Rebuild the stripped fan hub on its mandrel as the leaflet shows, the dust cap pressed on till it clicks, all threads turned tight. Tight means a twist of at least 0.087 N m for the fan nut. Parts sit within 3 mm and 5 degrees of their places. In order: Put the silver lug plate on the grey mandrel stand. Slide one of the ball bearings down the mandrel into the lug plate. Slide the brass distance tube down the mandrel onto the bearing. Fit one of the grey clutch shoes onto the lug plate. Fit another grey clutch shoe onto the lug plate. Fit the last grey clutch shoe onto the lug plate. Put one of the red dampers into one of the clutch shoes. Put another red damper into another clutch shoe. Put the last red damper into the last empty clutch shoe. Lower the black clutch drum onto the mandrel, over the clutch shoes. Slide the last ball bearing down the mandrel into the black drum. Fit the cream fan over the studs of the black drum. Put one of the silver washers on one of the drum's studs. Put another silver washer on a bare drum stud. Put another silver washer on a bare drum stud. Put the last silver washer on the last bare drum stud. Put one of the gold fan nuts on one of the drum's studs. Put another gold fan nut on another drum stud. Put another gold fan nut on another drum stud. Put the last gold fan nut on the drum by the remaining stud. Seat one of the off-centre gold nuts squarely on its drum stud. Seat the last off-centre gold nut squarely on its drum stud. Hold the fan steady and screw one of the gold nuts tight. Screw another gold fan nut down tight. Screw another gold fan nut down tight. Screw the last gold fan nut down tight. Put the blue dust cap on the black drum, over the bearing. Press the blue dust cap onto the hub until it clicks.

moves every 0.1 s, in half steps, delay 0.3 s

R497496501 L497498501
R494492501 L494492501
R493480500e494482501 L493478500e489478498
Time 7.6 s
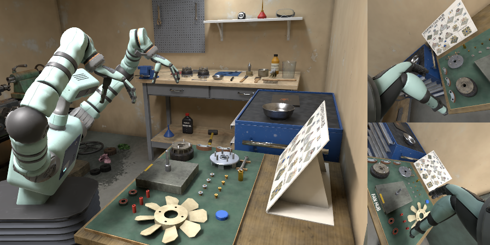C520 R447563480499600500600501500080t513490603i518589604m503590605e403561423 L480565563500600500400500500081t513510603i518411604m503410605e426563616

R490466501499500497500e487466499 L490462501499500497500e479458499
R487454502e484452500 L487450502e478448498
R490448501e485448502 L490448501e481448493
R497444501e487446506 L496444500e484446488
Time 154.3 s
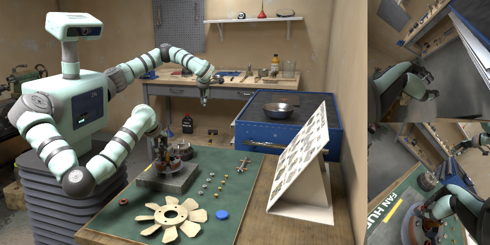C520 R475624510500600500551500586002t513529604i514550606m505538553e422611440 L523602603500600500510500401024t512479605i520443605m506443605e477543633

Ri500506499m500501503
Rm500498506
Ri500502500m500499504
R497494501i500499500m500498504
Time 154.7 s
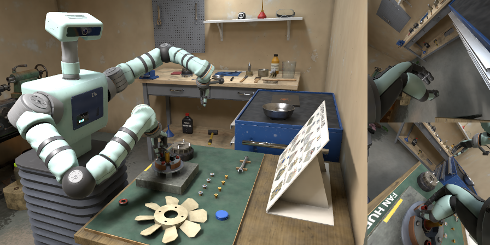C520 R475624510500600500551500586006t513526604i513552606m505538553e422611440 L523602603500600500510500401024t512479605i520443605m506443605e477543633

R497486501m500499503
R497474498
R497458498m500500502
R498448499
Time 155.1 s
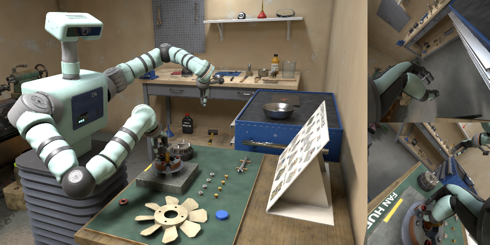C520 R475624510500600500551500586010t513524604i513557605m505536558e422611440 L523602603500600500510500401024t512479605i520443605m506443605e477543634

R498452499m500501501
R497464501m500501501
R498478499m500501501
R497488498
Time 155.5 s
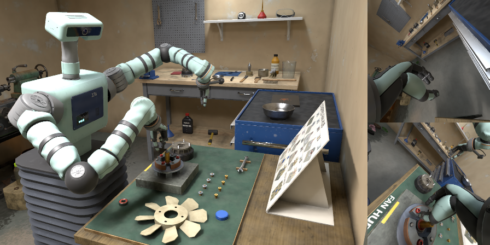C520 R475616510500600500551500586010t513523604i513556605m505535561e425607439 L523602603500600500510500401024t512479605i520443605m506443605e477543634

hold
hold
hold
hold
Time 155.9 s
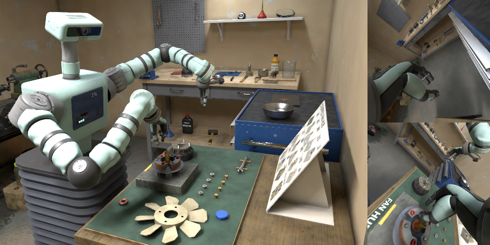C520 R475611510500600500551500586010t513523604i513556605m505536562e427604439 L523602603500600500510500401024t512479605i520443605m506443605e477543634

hold
R497498498
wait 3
R497486498 L497480498
R497472498 L497464498
R496456500 L496472500
R497446501e520474505 L497486501
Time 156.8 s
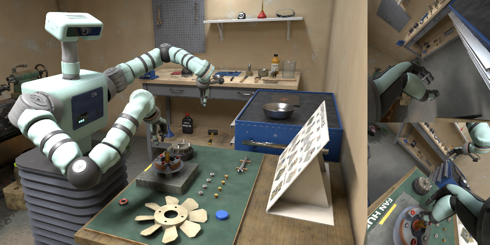C520 R475610510500600500551500586010t513523604i513556605m505536562e427604439 L523602603500600500510500401024t512479605i520443605m506443605e477543634

R498450499
R498462499 L498496499
R498476499
R496488500
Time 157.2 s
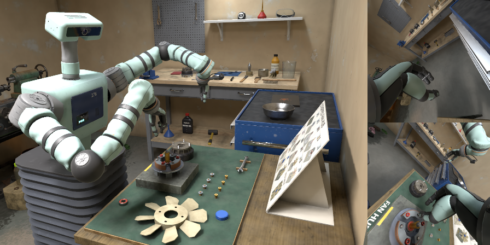C520 R475601510500600500551500586010t513523604i513556605m505536562e430599439 L523597603500600500510500401024t512479605i520443605m506443605e476541634

hold
hold
R498498499
hold
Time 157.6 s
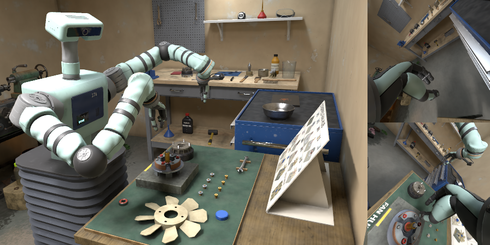C520 R475597510500600500551500586010t513523604i513556605m505536562e432595440 L523597603500600500510500401024t512479605i520443605m506443605e477541633

Li500499501
Lt500503501i499495502m500503498
Lt500513501i498485502m499514489
Lt500523500i497476500m499520474
Lt501526498i496474497m499516465
Lt501521498i495483497m501507470
Lm501502485
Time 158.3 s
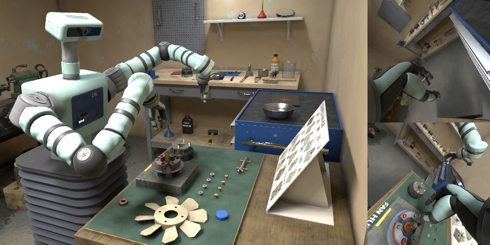C520 R475597510500600500551500586010t513523604i513556605m505536562e432595440 L523597603500600500510500401031t512486606i519433607m505452598e477541633

Lt500505499m501501495
Li499499500m500500497
hold
L497496498499498497500
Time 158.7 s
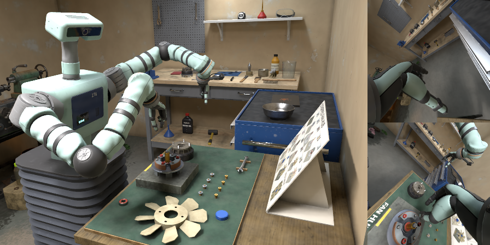C520 R475597510500600500551500586010t513523604i513556605m505536562e432595440 L523597603500600500510500401060t513510603i514411604m505464565e477541633

L495498492499494494500
L494500487497488489500
L493504481496480483500e507510497
L491506476494474480500e508516498
L489508472491468476500e508516498
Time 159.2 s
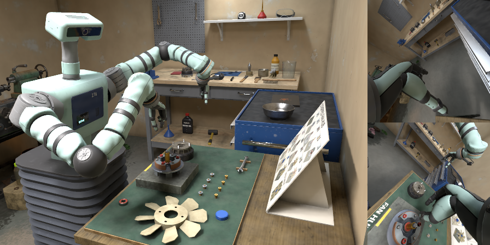C520 R475597510500600500551500586010t513523604i513556605m505536562e432595440 L523597602503600499513499401060t513511603i513412604m505463562e477541633

L487508468489460472500e508516498
L483510466487450468500e510522499
L480512464483442466500e509524501
L477512465480434464500e507528504
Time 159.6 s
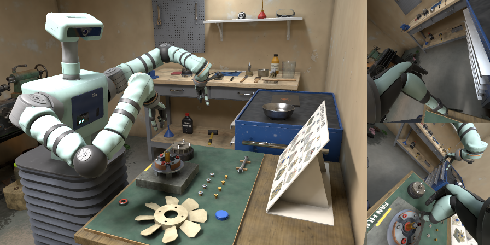C520 R475597510500600500551500586010t513523604i513556605m505536562e432595440 L522600596521598496534489407060t513511603i513412604m505463562e478543633

L475516468475424464500e505538510
L476518474472414466500e502544515
L478520482466402467500e499552521
Re502502501 L482522491462392470500e488558530
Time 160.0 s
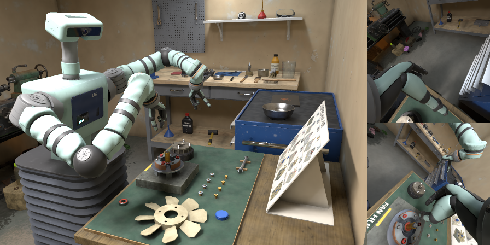C520 R475597510500600500551500586010t513523604i513556605m505536562e432595440 L519603589548588500567464435060t513511603i513412604m505463562e479548634

Re500498500 L488518500460388473500e481554535
Re500498500 L490514505460388478500e474552538
L491506511459386482500e468550541
L493500512457384486500e460538541
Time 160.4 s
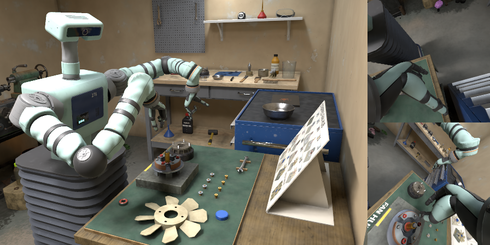C520 R475597510500600500551500586010t513523604i513556605m505536562e432595440 L515608586560577522578437508060t513511603i513412604m505463562e478559639

L494494510455386489500e457530539
L490486505452388494500e456528537
L483490494447394503500e459532533
L481486481443400509500e458528530
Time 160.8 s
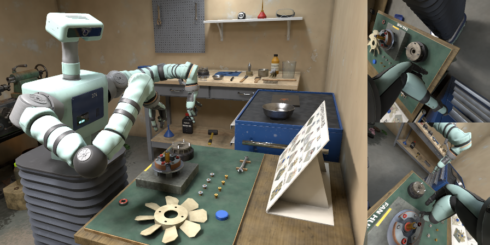C520 R475596510500600500551500586010t513523604i513556605m505536562e432595439 L514609589539581543527445579060t513511603i513412604m505463562e470569648

L479482473441408516500e461528525
L477478469441416520500e466526521
L474478470443428524500
L476474474448438524500
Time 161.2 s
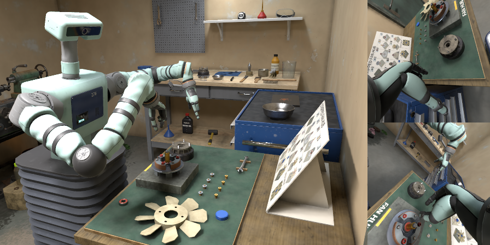C520 R475597510500600500551500586010t513523604i513556605m505536562e432595440 L509607586506597524457481588060t513511603i513413604m505463562e460574656

L482470480453448523500e470512514
L483474485459456522500e475510510
L486476489465464519500e478508510
L489480491473474514500e480506509
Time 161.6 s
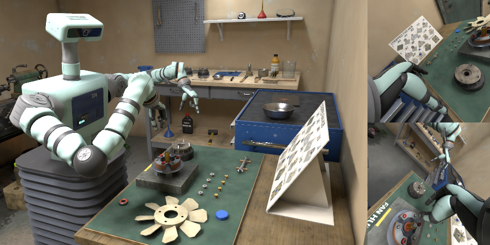C520 R475597510500600500551500586010t513523604i513556605m505536562e432595439 L504603579487597479418501557060t513511603i513413604m505463562e452579661

L494482494482482510500
L495490497490490505500
L496496500496496502500
hold
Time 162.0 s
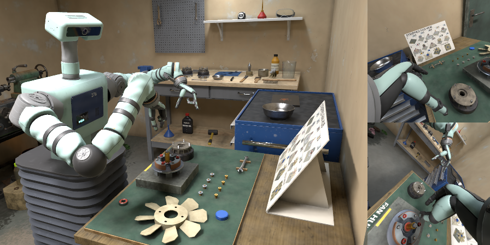C520 R475597510500600500551500586010t513523604i513556605m505536562e432595440 L502598576484587453406501534060t513511603i513413604m505463562e447581663

L497496498500500500500
L497496498
hold
hold
hold
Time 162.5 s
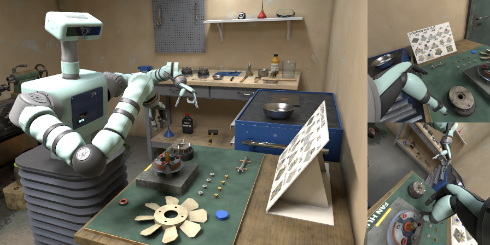C520 R475597510500600500551500586010t513523604i513556605m505536562e432595440 L502597575484585450405500531060t513511603i513413604m505463562e446581664

L496496500
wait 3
R497496501501498498500
R497496505504496498500
R496494514507490497500e502502501
R494490525510484495500e503496499
R494486534517480492500e503498499
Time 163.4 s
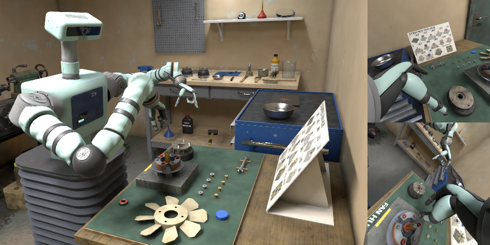C520 R475597510501600501550499586010t513523604i513556605m505536562e432595440 L502597576484585450405500531060t513511603i513413604m505463562e446581664

R493480542522476490500e501500498
R490474548530474490500e500498500
R487466555538472488500e500498500
R485456559545474488500e502500501
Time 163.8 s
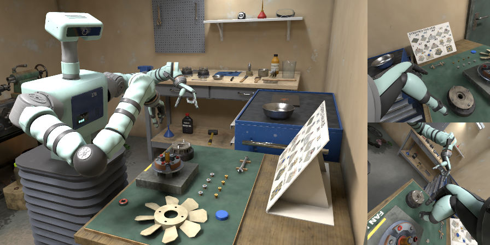C520 R475595517505599511539488591010t513523604i513556605m505536562e432595440 L502597576484585450405500531060t513511603i513413604m505463562e446581664

R486446562550476491500e502500501
R489434559558482493500e501498503
R494422552566490496500e501500503
R504412543570500501500e502502501
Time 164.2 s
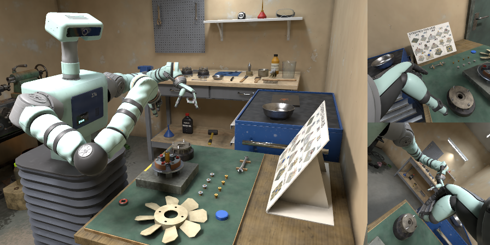C520 R472587531508591540518459589010t513523604i513556605m505536562e433593440 L502597576484585450405500531060t513511603i513413604m505463562e446581664

R523408528571510506500e503500502
R543410510570520512500e502500504
R564420492568534519500e502502504
R583438476561546526500e502502504
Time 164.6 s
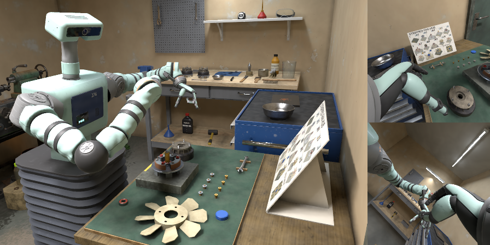C520 R473568543506562578514422561010t513523604i513556605m505536562e433592440 L502597576484585450405500531060t513511603i513413604m505463562e446581664

R594462461554552535500e503502507
R583478460547550543500e505500508
R565496467539544552500e506496509
R545516476528538557500e508494510
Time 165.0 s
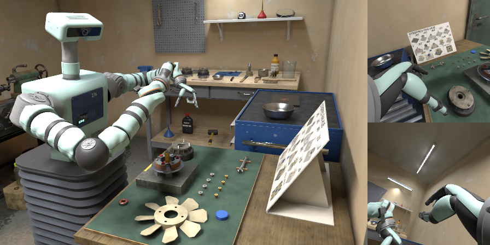C520 R490552541524523594538408512010t513523604i513556605m505536562e434590440 L502597576484585450405500531060t513511603i513413604m505463562e446581664

R533540480516536562500e508492510
R523564486505532564500e509492508
R509580489495528562500e509490508
R491588492484524561500e509490508
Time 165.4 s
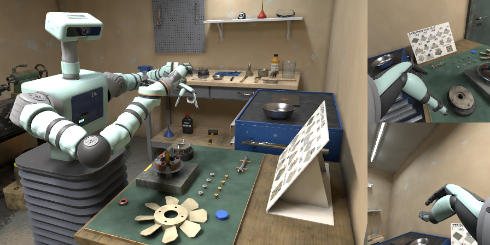C520 R505553534546515587570433474010t513523604i513556605m505536562e435589441 L502597576484585450405500531060t513511603i513413604m505463562e446581664

R474586493476516558500e507488507
R461580495473510552500e507486507
R453570497470504545500e507486507
R451560496470500541500e507488507
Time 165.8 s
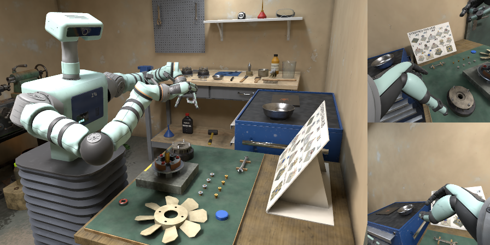C520 R506573531549543576587468462010t513523604i513556605m505536562e437588443 L502597576484585450405500531060t513511603i513413604m505463562e446581664

R451550496472498534500e507488507
R454540495476496528500e507490504
R459530494479494522500e505492503
R467520492482494517500e502494504
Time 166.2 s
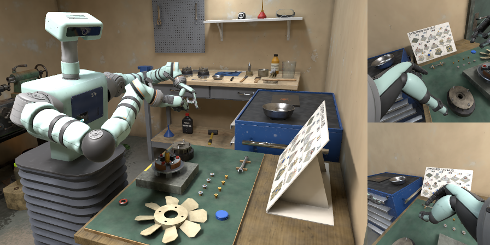C520 R496589530532571562593489464010t513523604i513556605m505536562e438586444 L502597576484585450405500531060t513511603i513413604m505463562e446581664

R477510495488496512500e502496504 L497496498
R485504498493498507500
R494500499
hold
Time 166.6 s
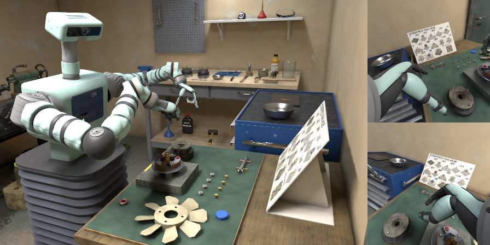C520 R487596529518583552595499468010t513523604i513556605m505536562e439584444 L502597576484585450405500531060t513511603i513413604m505463562e446581664

hold
hold
R499518509t500495500i500505500 L493518489t500497501i499503501
R503544518t500490500i500510500 L489544479t500491501i499509501
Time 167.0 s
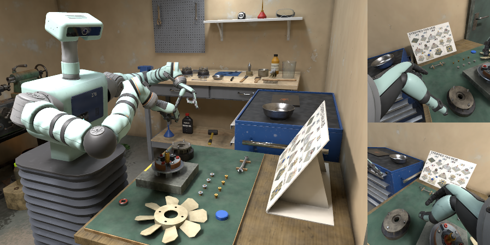C520 R487597528516585550595500469010t513523604i513556605m505536562e439584445 L502597575484585450405500531060t513511603i513413604m505463562e446581664

R507564528501500498500t500489500i500510500 L489564472t500489501i500512501
R510580534 L487578464t500488500i500511500
R510586537 L485586460t500489500i500510500e512562481
R507584535t500499500 L485582463t500489500i500509500e506576475
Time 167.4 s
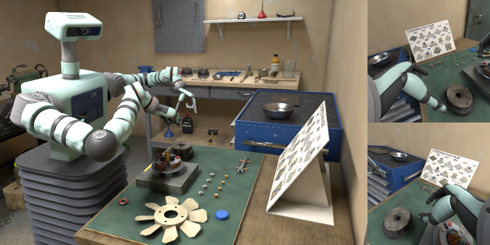C520 R487604531516585550595500469019t513517604i513562605m505537562e439587447 L501604572483585450405500531051t513505605i512419606m505463562e446583663

R504570524 L488568474m500500499
R500550512 L491550485t500499500i500499500m501500500
R498528503 L494528494t500499500i500502500m500500501
R498510499 L497508498t500490499i501512498m500500499
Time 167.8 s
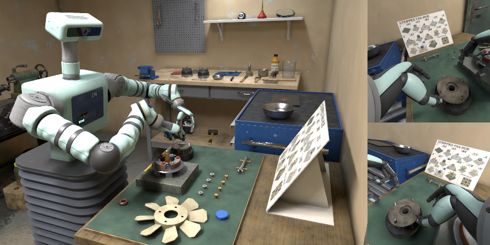C520 R490623539516585550595500469027t513512604i513566605m505537562e438600454 L498623565483585450405500531032t513491605i513432606m505463562e448595659

L498500499t500499500i500502500m499500500
Lt500499500i500498500
Lt500503500m500500501
hold
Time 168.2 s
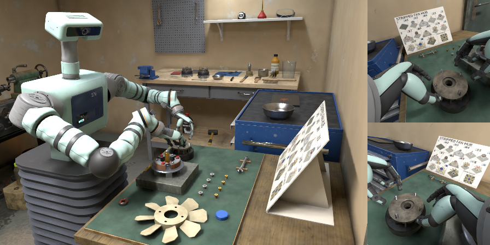C520 R490629540516585550595500469027t513512604i513566605m505537562e437604455 L498629563484585450405500531023t513486604i513439605m505463562e447602657

R496498500 L497500501
R496512500 L497512501
R496526500 L497524501
R496530502 L497528498
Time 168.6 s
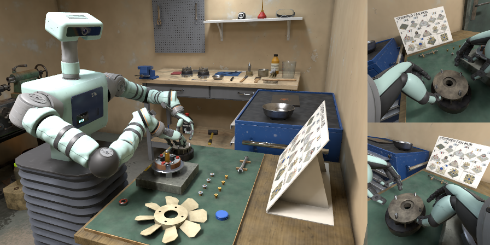C520 R490629540517585551595500469027t513512604i513566605m505537562e437604455 L498629563484585450405500531027t513488604i513434605m505463563e447602657

R499526506 L495526492
R502514508 L495514490
R501502510 L494502487
R501498510 L494496487
